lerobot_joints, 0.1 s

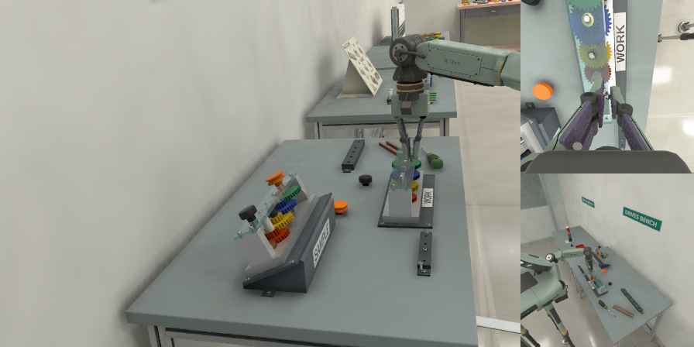R joints -72 114 68 115 60 99 -119, 610 52 152, 0 1 -100, -93 35 0, 8. Torso joints 604. Base. Camera 915 1337 568, 5 -95 -32, -99 -2 -11
{"j1.pos": -72.2, "j2.pos": 113.5, "j3.pos": 68.0, "j4.pos": 114.7, "j5.pos": 59.5, "j6.pos": 98.6, "j7.pos": -118.6, "grip.pos": 7, "t1.pos": 603.9, "forward.pos": 0.0, "left.pos": 0.0, "turn_left.pos": 0.0}

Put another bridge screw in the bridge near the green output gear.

{"j1.pos": -65.3, "j2.pos": 113.2, "j3.pos": 67.2, "j4.pos": 116.4, "j5.pos": 58.9, "j6.pos": 98.3, "j7.pos": -127.3, "grip.pos": 0, "t1.pos": 604.8, "forward.pos": 0.0, "left.pos": 0.0, "turn_left.pos": 0.0}
